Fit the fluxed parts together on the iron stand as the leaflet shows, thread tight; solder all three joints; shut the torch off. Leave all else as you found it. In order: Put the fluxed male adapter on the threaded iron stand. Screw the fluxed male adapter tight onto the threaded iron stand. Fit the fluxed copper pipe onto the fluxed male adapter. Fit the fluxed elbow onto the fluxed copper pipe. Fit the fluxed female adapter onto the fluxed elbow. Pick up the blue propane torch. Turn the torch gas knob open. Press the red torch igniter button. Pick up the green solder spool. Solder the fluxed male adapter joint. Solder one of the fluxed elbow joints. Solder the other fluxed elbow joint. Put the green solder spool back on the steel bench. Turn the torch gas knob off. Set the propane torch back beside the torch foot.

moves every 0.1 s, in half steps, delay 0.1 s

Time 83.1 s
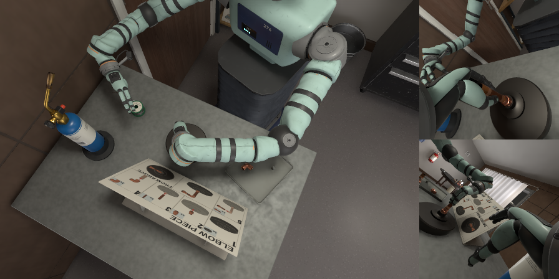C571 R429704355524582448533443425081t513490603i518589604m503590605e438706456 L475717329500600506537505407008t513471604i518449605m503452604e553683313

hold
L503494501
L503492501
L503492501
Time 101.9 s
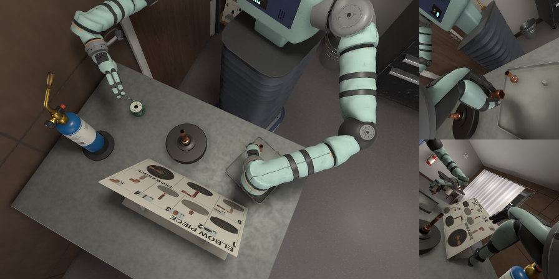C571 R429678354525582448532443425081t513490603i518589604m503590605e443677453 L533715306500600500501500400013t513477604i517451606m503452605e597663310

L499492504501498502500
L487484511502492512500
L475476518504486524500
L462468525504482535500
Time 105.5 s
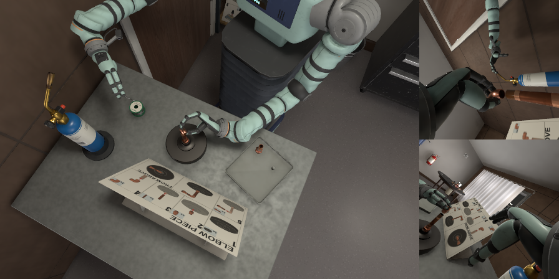C571 R429678355524582448532443425081t513490603i518589604m503590605e443677453 L477701329411500455532571437012t514476604i519450606m503452605e583717374

hold
hold
L503498501499502503500
L503500501496502506500e497498492
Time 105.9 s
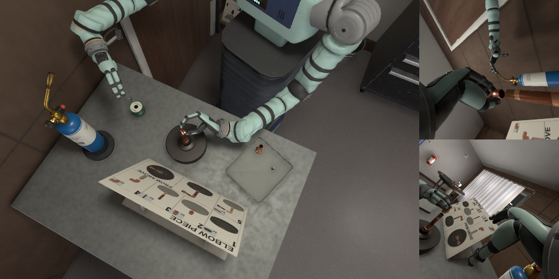C571 R429678355524582448532443425081t513490603i518589604m503590605e443677453 L477701329411500455532571437012t514476604i519450606m503452605e583717374

L503504501493504509500
L503506501491506510500e491496486
L502506499493506509500
L502504499493504509500
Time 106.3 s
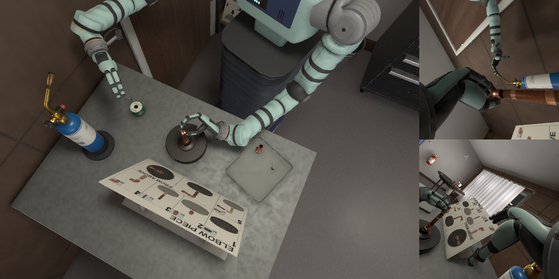C571 R429678355524582448532443425081t513490603i518589604m503590605e443677453 L477702329409492458525569432012t514476604i519450606m503452605e582716372

L503502501495502508500
L503500501496502506500
L503498501t501483495
hold
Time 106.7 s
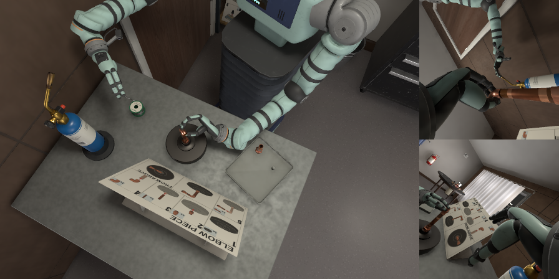C571 R429678355524582448532443425081t513490603i518589604m503590605e443677453 L476703329409485461520568429012t514476604i519450606m503452605e580715371

hold
L503498501498500501500
L503500501
L503500501498500501500
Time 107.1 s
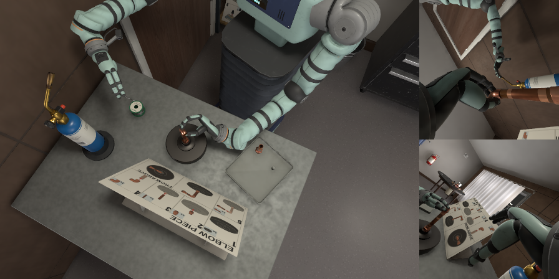C571 R429678355524582448532443425081t513490603i518589604m503590605e443677453 L476703329409485461520567428012t514476604i519450606m503452605e579715371

L503502501
L502502499
L502502499e503498486
L503502501
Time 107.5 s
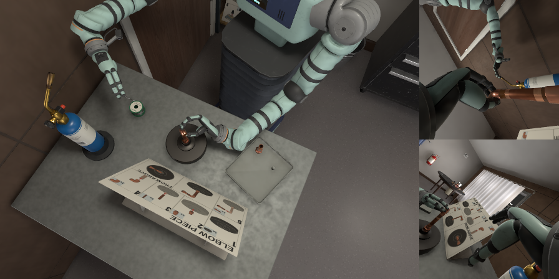C571 R429678355524582448532443425081t513490603i518589604m503590605e443677453 L476704329409484461520567428012t514476604i519450606m503452605e579715371

L504502501
L506502500
L506502500
L504502501
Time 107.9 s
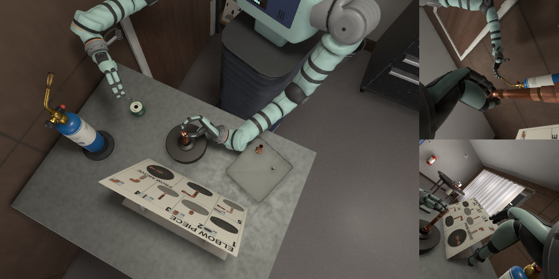C571 R429678355524582448532443425081t513490603i518589604m503590605e443677453 L477705329409484461520567428012t514476604i519450606m503452605e580715370

L504504501
L504504501
L503504501
L502502499
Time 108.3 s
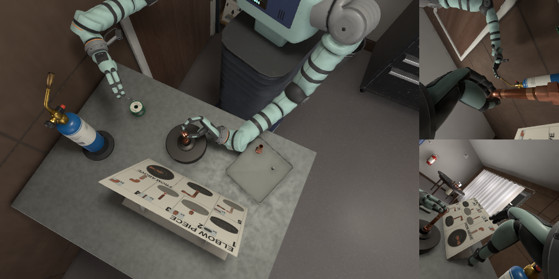C571 R429678355524582448532443425081t513490603i518589604m503590605e443677453 L477706329409484461520567428012t513476604i519450606m503452605e580715370

hold
hold
L503502501
L503504501
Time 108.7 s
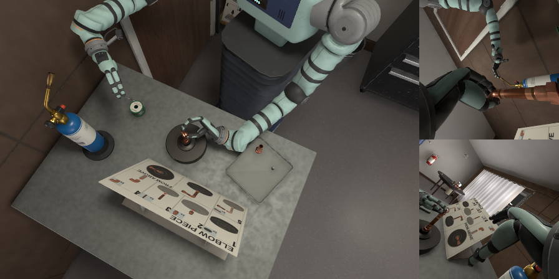C571 R429678355524582448532443425081t513490603i518589604m503590605e443677453 L477707329409484461519567428012t513475604i519450606m503451605e580715370

hold
Lt502485495i498514494
hold
R502498499
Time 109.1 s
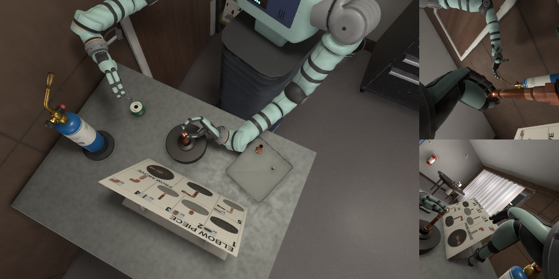C571 R429678355524582448533443425081t513490603i518589604m503590605e443677453 L477707329409484461519567428012t512475604i518449606m503450605e580715370

L502502499
hold
Lt502489497i500511496m501506498
L503500501t501496499i500504499m500502499
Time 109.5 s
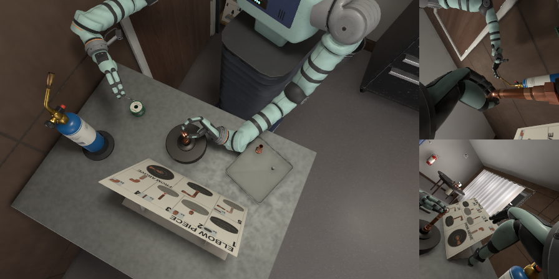C571 R429678355524582448533443425081t513490603i518589604m503590605e443677453 L477707329409484461519567428013t512475604i517449606m503450606e579715370

L503498501t500501500i500499500m500499500
Lt500501500
Lt500502500i500499500m500498500
Lt500502500i500498500m500498500
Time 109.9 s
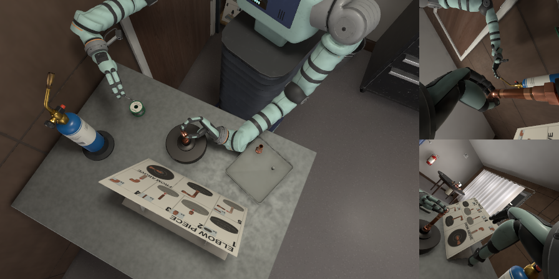C571 R429678355524582448532443425081t513490603i518589604m503590605e443677453 L477707329409484461520567428016t512476604i517447606m502448606e580715370

Lt500506500i500494499m500493499
Lt501511500i500489499m501487499
Li500490499
Lt500505500
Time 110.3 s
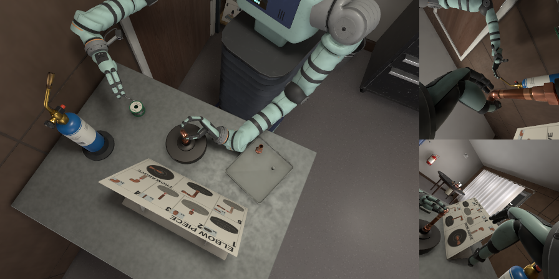C571 R429678355524582448533443425081t513490603i518589604m503590605e443677453 L477707329409484461520567428033t512484604i518439605m503438605e580715370

L505496502499500498500i500497500m500498500
L520492508503502490500
L537486514508502482500
L540472515511500472500e568510505
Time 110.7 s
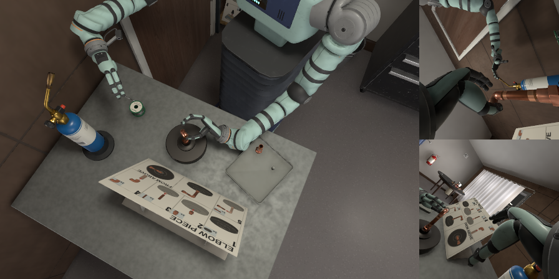C571 R429678355525582448532443425081t513490603i518589604m503590605e443677453 L480707330408490461523567429040t512487604i518434605m503434605e583716371

L537458514515500467500e578502474
L534448511519500465500e592482420
L531444508521498465500e600440348
L538456499530496470500
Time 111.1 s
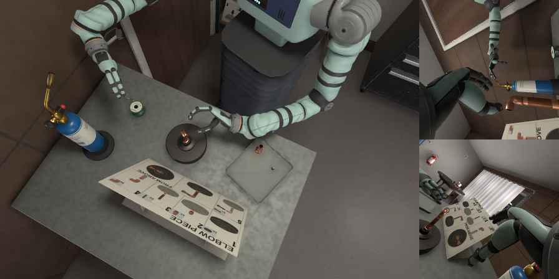C571 R429678355524582448533443425081t513490603i518589604m503590605e443677453 L487698333410520461541566438040t512487604i518434605m503434605e601716363

L551476488541494479500
L558486479547490483500
L558492477549488482500
L556494479548488480500
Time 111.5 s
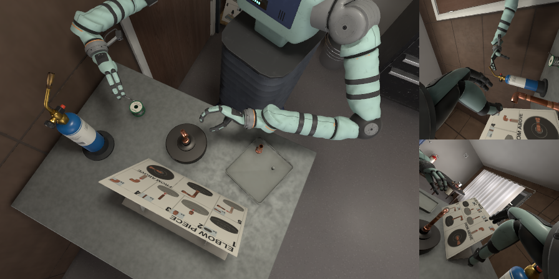C571 R429678354524582449533443425081t513490603i518589604m503590605e443677453 L498695330418546467557574463040t512487604i518434605m503434605e619688327

L554492480546490481500
L554494478546490481500
L554494478546490481500
L556496478546490481500
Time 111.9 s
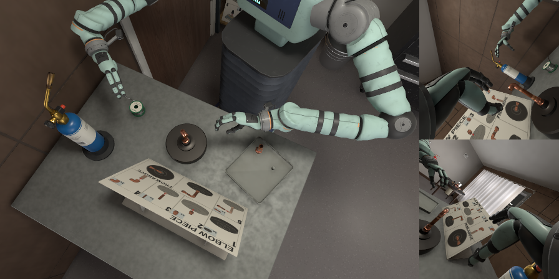C571 R430678355524582448533443425081t513490603i518589604m503590605e443677453 L511695326429568482570572496040t512487604i518434605m503434605e628669320

L556498478547490483500e531418497
L553510481541490485500e526430501
L547524483535492485500e521454505
L545534484531492486500e515472507
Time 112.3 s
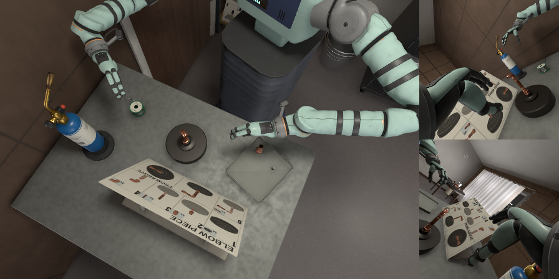C571 R430678354524582448533443425081t513490603i518589604m503590605e443677453 L523697321439580502578558524040t512487604i518434605m503434605e636651319

L545538484531492486500e516482509
L543540484529494487500e512492509
L543540484530494489500e514498510
L543540484530492489500
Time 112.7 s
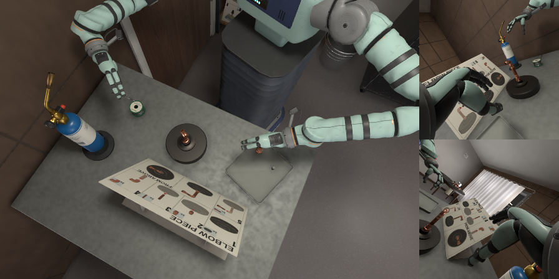C571 R430678354524582448533443425081t513490603i518589604m503590605e443677453 L533706318447583518581543540040t512487604i518434605m503434605e640647321

L543540484529492487500
L543540484529494487500
L544540482529494487500e516524515
L545540484529492487500
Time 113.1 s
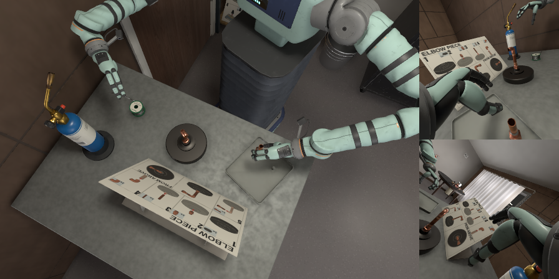C571 R430678354524582448533443425081t513490603i518589604m503590605e443677453 L542716314453581535582524553040t512487604i518434605m503434605e643650324

L543540484530492489500
L539536486526494490500e506528511
L534530488522496490500e506526511
L523518492514496493500
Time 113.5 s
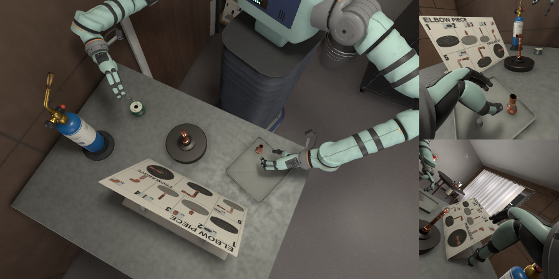C571 R430678354524582448533443425081t513490603i518589604m503590605e443677453 L552725311458576550580505560040t512487604i518434605m503434605e646656328

L508506499
hold
hold
L501496502
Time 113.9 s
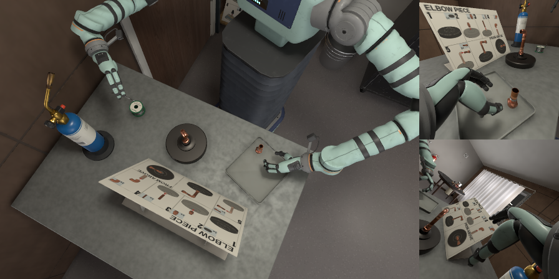C571 R430678354524582448533443425081t513490603i518589604m503590605e443677453 L553727310459574553579500561040t512487604i518434605m503434605e647658328

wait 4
L499498503
hold
hold
hold
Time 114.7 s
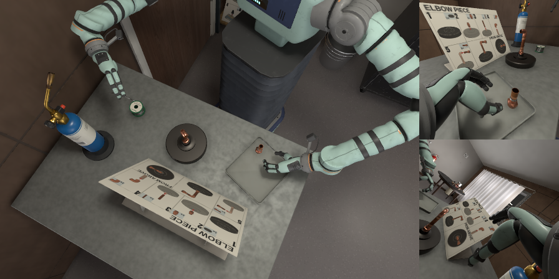C571 R430678354524582448533443425081t513490603i518589604m503590605e443677453 L553727310459574553579500561040t512487604i518434605m503434605e647658328

Lt501501501i500498501m500502500
Lt501507501i499492501m501512494
Lt500515501i497484501m501524480
Lt500520499i496482498m501525467
Lt500516498i496487497m501514468
Lt500509498i498494498m501505479
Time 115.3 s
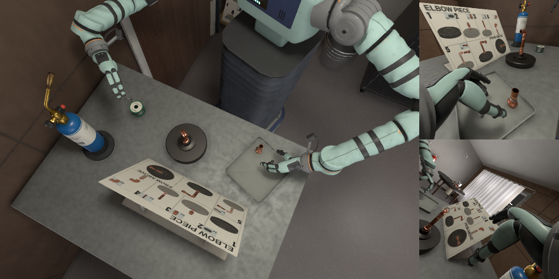C571 R430678354524582448533443425081t513490603i518589604m503590605e443677453 L553727310459574553579500561051t513501605i515417606m504458585e647658328

hold
Lm501501496
Lt500499500i500501500
Lt500494501i500508501m500500499
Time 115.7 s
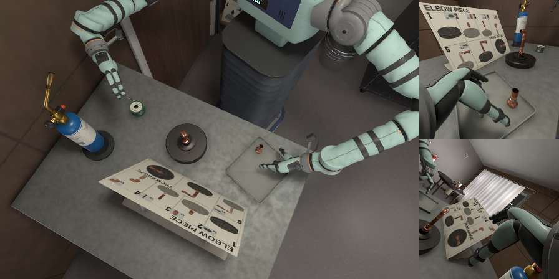C571 R430678354524582448533443425081t513490603i518589604m503590605e443677453 L553727310459574553579500561060t513510603i513412604m505463563e647658328

Lt500488501i500511501
Lt500486501i500513501
Lt500488500i500513500
Lt500489500i500512500
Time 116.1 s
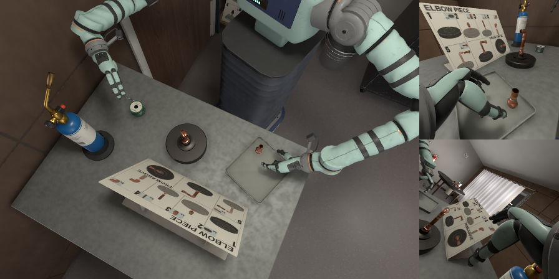C571 R430678354524582448533443425081t513490603i518589604m503590605e443677453 L553727310459574553579500561040t513497605i513426606m505463563e647658328

Lt500499500i500501500
Lt500493500i500505500m500500499
Lt500499500i500503500m500501500
Lt500497500m500501500
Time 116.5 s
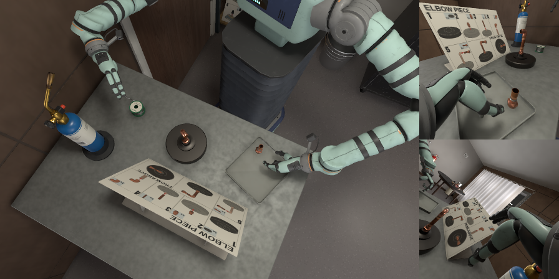C571 R430678354524582448533443425081t513490603i518589604m503590605e443677453 L553727310459574553579500561028t513489605i513434606m505463562e647658328

Li500502500
Lt500492499i500509499m500500499
Lt500498500i499500500m500499500
Lt500499500i500497500
L499498504
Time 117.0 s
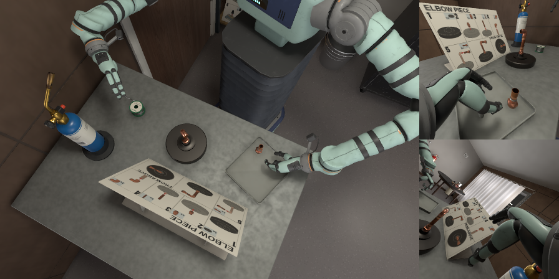C571 R430678354524582448533443425081t513490603i518589604m503590605e443677453 L553727310459574553579500561020t513485604i513440605m505464562e647658328

L494508513
L487520524500498500500
L484528531
L483532534500496500500
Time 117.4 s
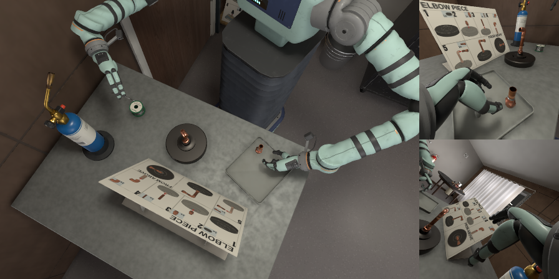C571 R430678354524582448533443425081t513490603i518589604m503590605e443677453 L552729313459574553579500562024t513486605i513435605m505463562e646660328

L485528529
L489520521
L491516516
L490514514
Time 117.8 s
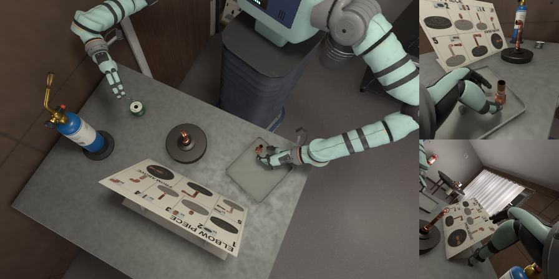C571 R430678354524582448533443425081t513490603i518589604m503590605e443677453 L548736318458574552578500563024t513486605i513435605m505463562e644664328

L492514514
L492514514
L495508510
hold
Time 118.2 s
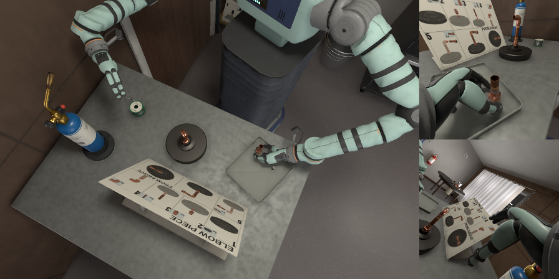C571 R430678354524582448533443425081t513490603i518589604m503590605e443677453 L546740321458574552578500563024t513486605i513435605m505463562e642667327

hold
L499500503t500499500i500501500
Lt500495500i500505500
hold
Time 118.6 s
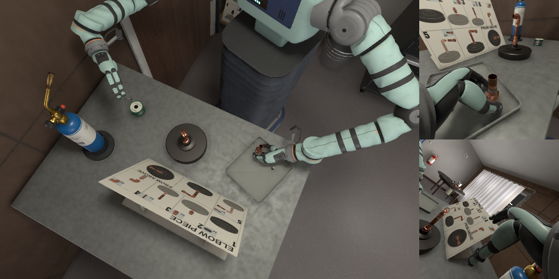C571 R430678354524582448533443425081t513490603i518589604m503590605e443677453 L546741322458574552578500563023t513485605i513436605m505463562e641667327

L501498504t500495500i500505500
Lt500495500i500505500
Lt500495500i500505500
Lt500495500i500505500
